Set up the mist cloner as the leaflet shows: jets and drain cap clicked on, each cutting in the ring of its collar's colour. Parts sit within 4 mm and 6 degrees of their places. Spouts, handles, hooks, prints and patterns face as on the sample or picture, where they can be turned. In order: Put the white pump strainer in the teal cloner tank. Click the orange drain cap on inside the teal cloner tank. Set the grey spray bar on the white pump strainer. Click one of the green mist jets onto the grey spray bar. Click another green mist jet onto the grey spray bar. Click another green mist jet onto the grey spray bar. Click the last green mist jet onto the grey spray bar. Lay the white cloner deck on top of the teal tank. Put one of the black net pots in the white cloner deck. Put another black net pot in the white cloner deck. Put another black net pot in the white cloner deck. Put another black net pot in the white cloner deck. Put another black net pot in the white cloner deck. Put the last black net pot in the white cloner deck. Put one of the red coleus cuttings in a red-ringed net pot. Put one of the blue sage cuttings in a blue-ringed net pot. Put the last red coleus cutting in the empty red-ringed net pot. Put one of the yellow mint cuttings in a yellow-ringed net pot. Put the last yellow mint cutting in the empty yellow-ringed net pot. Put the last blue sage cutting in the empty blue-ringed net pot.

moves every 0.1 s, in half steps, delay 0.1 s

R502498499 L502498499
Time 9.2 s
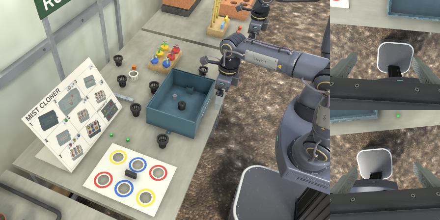C546 R600672519500600500540500592110e678610521 L557682443500600500540500592110e613611389

R502494499 L502494499
R502480499e498482501 L502480499e498482501
R502464499e500464500 L502462499e500464500
R502452499e500456500 L502450499e500456500
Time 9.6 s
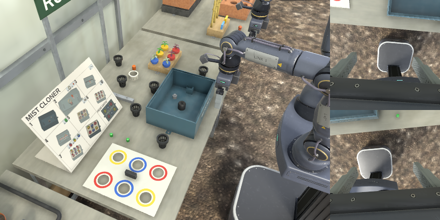C546 R599669519500600500540500592110e678609521 L557679443500600500540500592110e613609389

R504448498e500458500 L502448499e500458500
R502452499e500460500 L502454499e500460500
R502460499e498460501 L502460499e500460500
R502466499e498460501 L502466499e498460501
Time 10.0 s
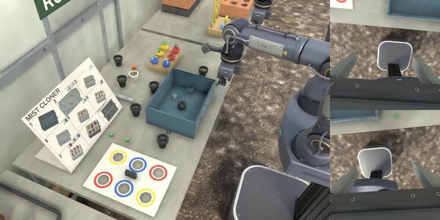C546 R600659519500600500540500592110e678600521 L557669443500600500540500592110e613600389

R502476499e498464501 L502476499e496464502
hold
hold
hold
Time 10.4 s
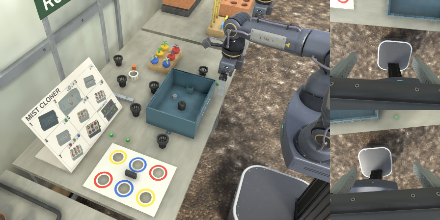C546 R600655519500600500540500592110e678593521 L557664443500600500540500592110e613593389

hold
L504498498
B502501501
B509503505
B520506511
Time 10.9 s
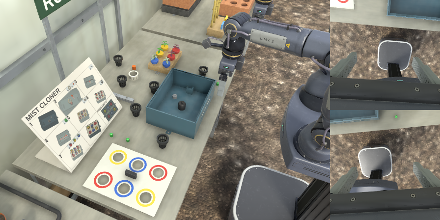C546 R600655519500600500540500592110e678593521 L557665443500600500540500592110e613593389

B532510518
B542514523
B550517527
B555519530
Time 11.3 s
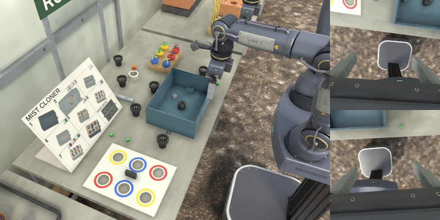C546 R583654517500600500535500594110e660593522 L544664439500600500535500594110e602593387

B560521534
B562522535
B562521534
B560520533
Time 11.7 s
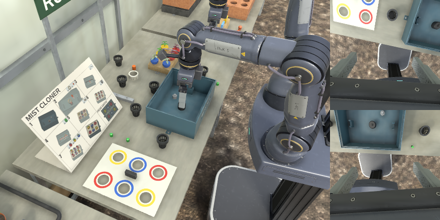C546 R549655508500600500526500597110e626593522 L518665427500600500526500597110e581593382

B555519531
B549517527
B540513522
B530510517
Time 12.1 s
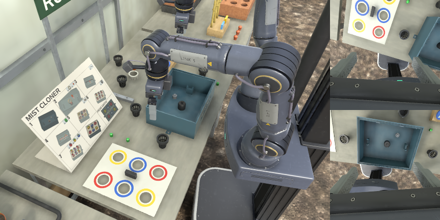C546 R517655498501600500517500599110e593593518 L494665414500600500517500599110e561593374

B519506511
hold
hold
hold
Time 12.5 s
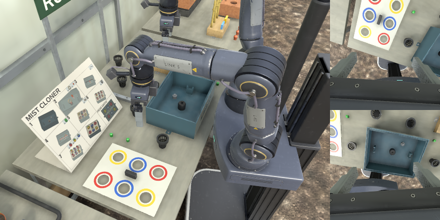C546 R506655493501600500513500599110e581593516 L486665408500600500513500599110e555593371

hold
hold
hold
hold
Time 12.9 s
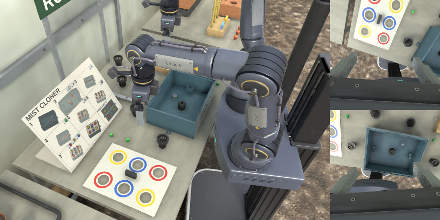C546 R506655493500600500513500599110e581593516 L486665409500600500513500599110e554593372

hold
R489524522500494500466 L516506466500494500500
R473550544500486500500 L528514430500488500500
R464564555500482500500 L535516409500486500500
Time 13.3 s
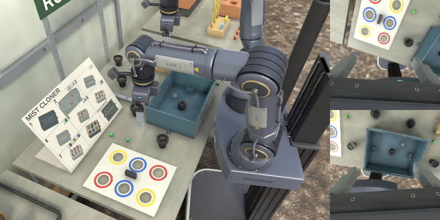C546 R505657495500600500512500599110e580593516 L487665406500600500512500599110e556593370

R461568559500482502500 L540518402500484500500
R459574563500482502500 L542518400500482500500
R460576567500480500500 L542518396500482500500
R460574565500480500500 L540518396500482500500
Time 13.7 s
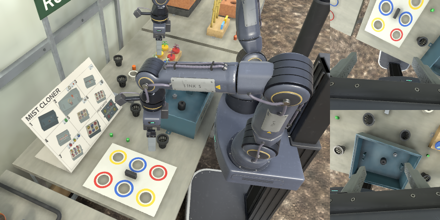C546 R497671507500600500498500600076e572596519 L495669386500600500500500600110e568592363

R460572565500480502500 L542520398500484500500
R459572563500480502500 L542520400498484500500
R460574565502480502500 L542518400498482500500
R459572563502482502500 L536516413500484500500
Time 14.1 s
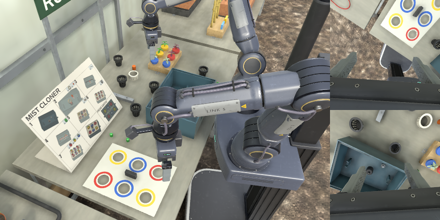C546 R487688522501600499483501599076e561602523 L504674363500600500487499599110e579592360

R459572563500482502500 L529514428500488500500
R459572563500480502500 L517508458
R461572563500480500500 L506500487498498500500
R459572563500482500500
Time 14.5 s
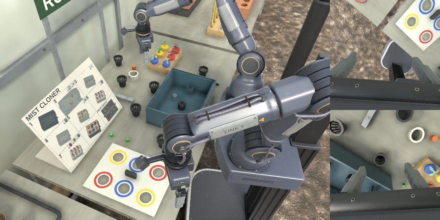C546 R478704536500600500469500595076e549613529 L509677348500600501478499598110e583592360

R459572563500482502500 L502498502
R461572563502480502500
R461574563502480502500
R461578561500480502500
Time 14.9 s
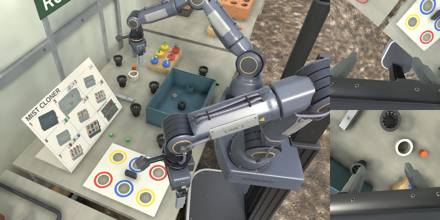C546 R469720549501600500455500589076e539628535 L509677348500600500478500598110e583592360

R464578555500480502500
R475576539500482502500
R485566524500486502500
R493536509502492502500
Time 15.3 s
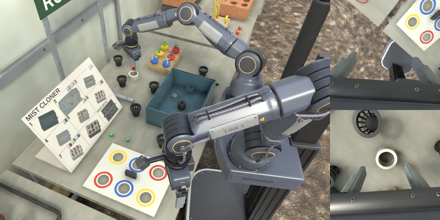C546 R462736560500600500444501583076e531648539 L509677348500600500478500598110e583592360

R500512502
hold
hold
hold
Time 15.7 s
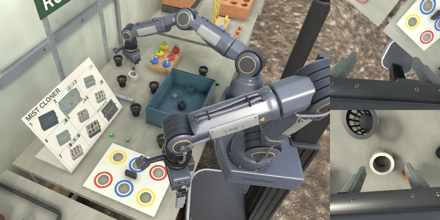C546 R461743562500600500440500580076e529652539 L509677348500600500478500598110e583592360

hold
hold
R502496498 L504498498
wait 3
R507520495
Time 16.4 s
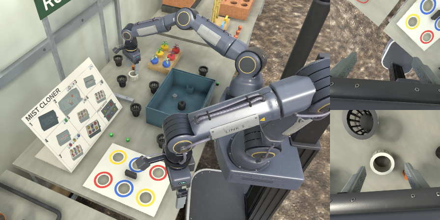C546 R461742562500600500440499580076e529652539 L510677348500600500478500598110e583592360

R511542491
R509548493
R504540498500500500476
R502524500
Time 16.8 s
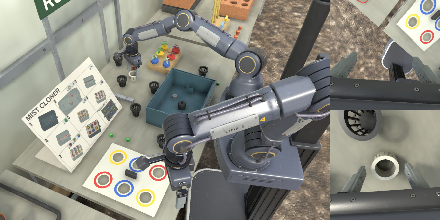C546 R462748561500600500440500580076e529655539 L509677348500600500478500598110e583592360

R500508500
hold
hold
hold
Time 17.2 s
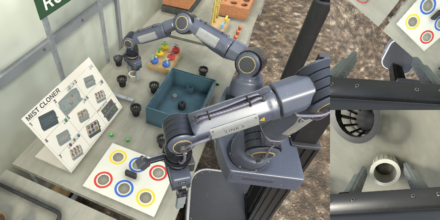C546 R462753561500600500440500580072e528657539 L509677348500600500478500598110e583592360

hold
hold
R502498500500500500496
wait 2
R509464495
R517428490
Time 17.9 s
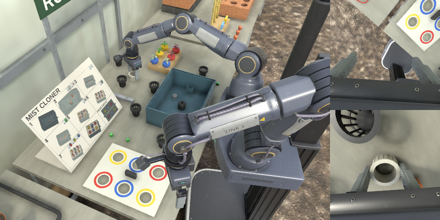C546 R462752561500600500440500580055e528657539 L509677348500600500478500598110e583592360

R523404487
R532402482e539418503
R541404473
R550416464
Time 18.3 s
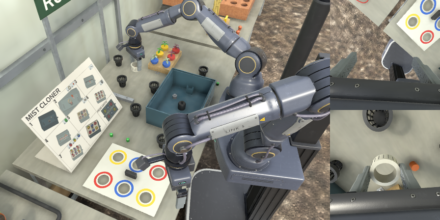C546 R467733558499600501440499580055e535641540 L510677348500600500478500598110e583592360

R560430448
R569450439
R576470432
R578488426
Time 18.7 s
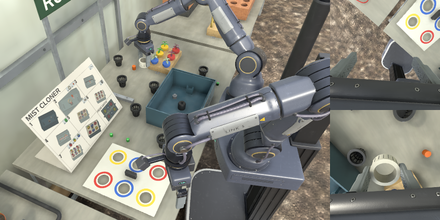C546 R481720547499600501440499580055e546622537 L510677348500600500478500598110e583592360

R579496424
R579498424
R578498426
R576500426
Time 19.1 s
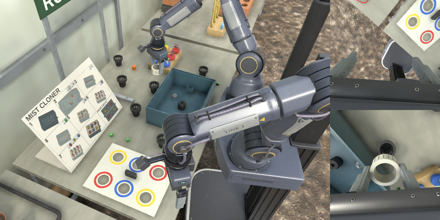C546 R498719530500600501440499580055e556610532 L509677348500600500478500598110e583592360

R576500426
R579500424
R578506426
R576516428
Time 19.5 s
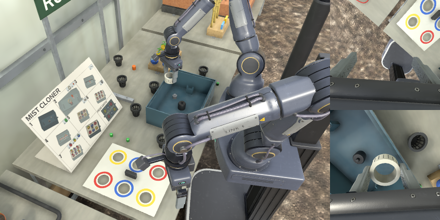C546 R514719514500600501440499580055e564603527 L509677348500600500478500598110e583592360

R567540435
R552562449
R533574470
R515570488498500500500
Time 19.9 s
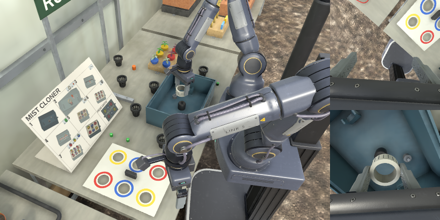C546 R526729502500600501440500580055e561602522 L509677348500600500478500598110e583592360

R508544497
hold
R502498500
hold
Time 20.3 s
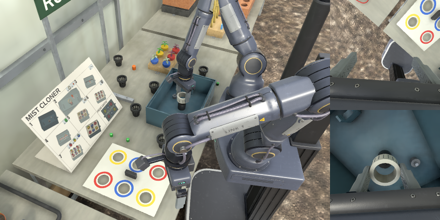C546 R528737501500600500440500580055e551606519 L509677348500600500478500598110e583592360

hold
hold
R500500502
hold
hold
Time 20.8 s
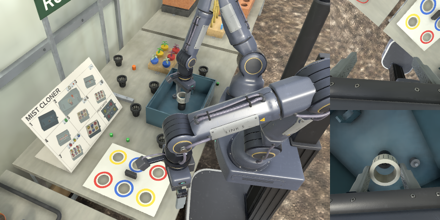C546 R527737501500600500440500580055e551606519 L509677348500600500478500598110e583592360

hold
R504518500
R504536498e460522489
R502536498
R502530500
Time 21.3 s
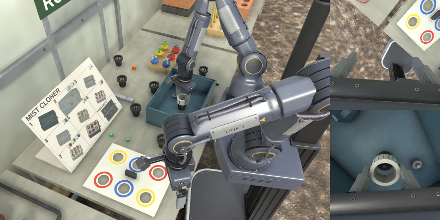C546 R527741501500600500440500580055e547609518 L509677348500600500478500598110e583592360

R504528500
R502528500
R502526500
R502526500500500500513
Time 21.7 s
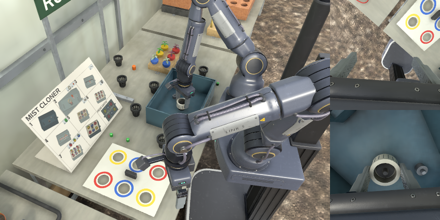C546 R527748501500600500440500580055e539613514 L509677348500600500478500598110e583592360

hold
R500504500
R502500502
R502500502
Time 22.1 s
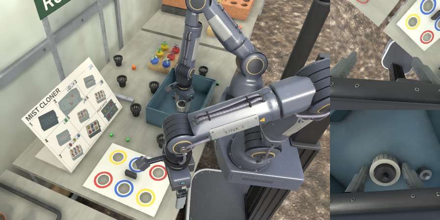C546 R527751500500600500440500580068e535615510 L509677348500600500478500598110e583592360

hold
hold
R502462500500502500500
R502424502500506500474
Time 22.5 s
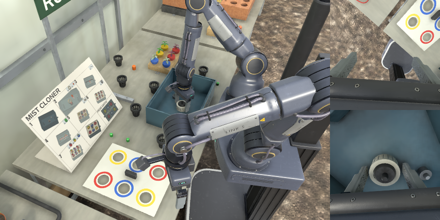C546 R528751500500600500440500580068e535615510 L509677348500600500478500598110e583592360

R501400506500510502500
R495398509500516502500
R479404525499520504500
R461420547498524504500
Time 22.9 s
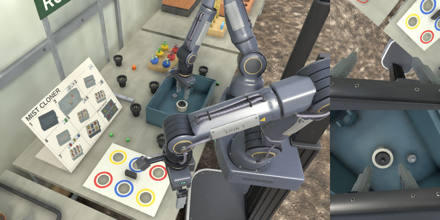C546 R527732502499600500446499584051e556604521 L510677348500600500478500598110e583592360

R446450567498524502500
R437476580498520502500
R434496585498518502500
R434504585500518504500
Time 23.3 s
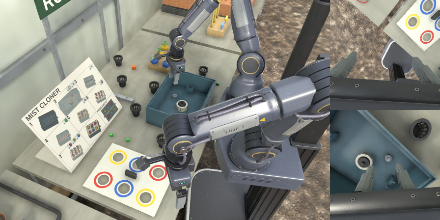C546 R516721515497600499461499592042e566601526 L509677348500600500478500598110e583592360

R434508585500518504500
R432508587500518504500
R434508585500516504500
R434508585500516504500
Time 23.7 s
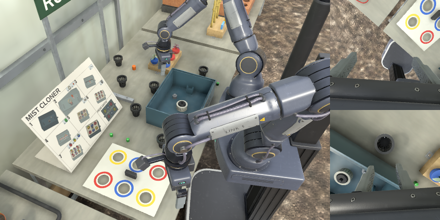C546 R499722536494600499475499597042e559608532 L509677348500600500478500598110e583592360

R436506582500518504500
R434506585500518504500
R434506585500518502500
R432508585500518502500
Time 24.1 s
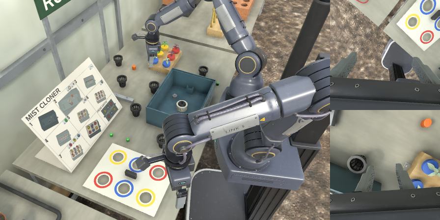C546 R484724554492600500488499599042e552618538 L509677348500600500478500598110e583592360

R432514583500518504500
R433524581501518506500
R439544574500520504500
R445562561500520504500
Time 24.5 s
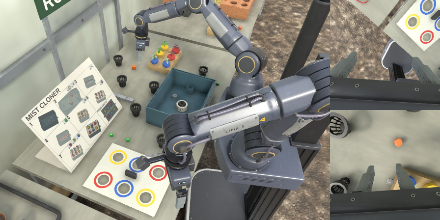C546 R470729572490600500501500600042e541634542 L509677348500600500478500598110e583592360

R457570544500518504500
R471562526500514504500
R485540512
R496514502502504502500
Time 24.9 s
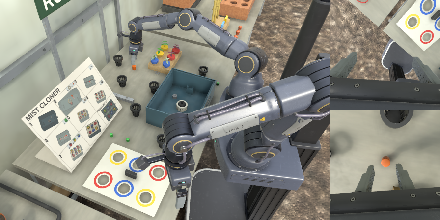C546 R461743580489599501513501599042e532655544 L509677348500600500478500598110e583592360

hold
hold
hold
hold
hold
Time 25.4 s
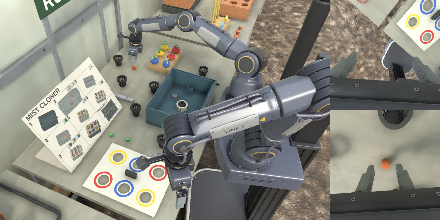C546 R461744580489599502514500599042e532657544 L509677348500600500478500598110e583592360

R502496498
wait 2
R502498500
hold
R502510500
R502530500
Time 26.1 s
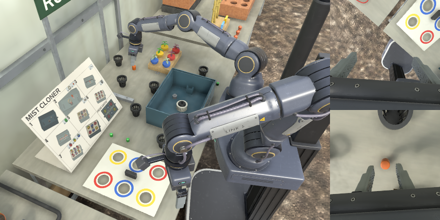C546 R461743580489599502514500599042e532657543 L509677348500600500478500598110e583592360

R502544500
R502544500
R502532500500500502500
hold
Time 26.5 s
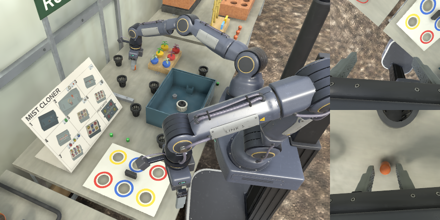C546 R461751580489599502514500599042e531662544 L509677348500600500478500598110e583592360

R502500500
hold
R502498500500500500460
R502498500500500500460
R502498498500500500460
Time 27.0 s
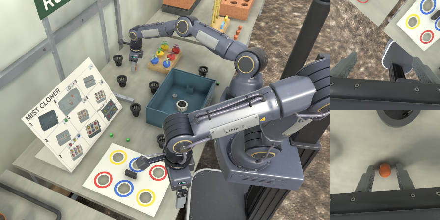C546 R461753580488599502514500599042e531664544 L509677348500600500478500598110e583592360

hold
R502498500500500500472
hold
hold
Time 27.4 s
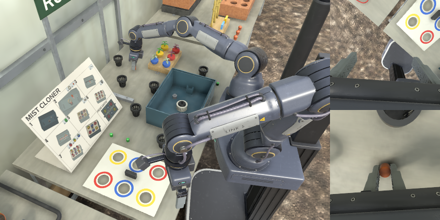C546 R461753580488599502514500599021e531664544 L509677348500600500478500598110e583592360

hold
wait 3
R509462491
R520430479
R538420461
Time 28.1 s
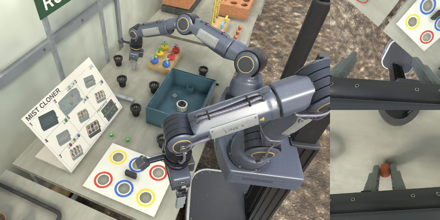C546 R462749579488599502514500599021e531661544 L509677348500600500478500598110e583592360

R557436441
R568448429e551390492
R573458423
R575460420
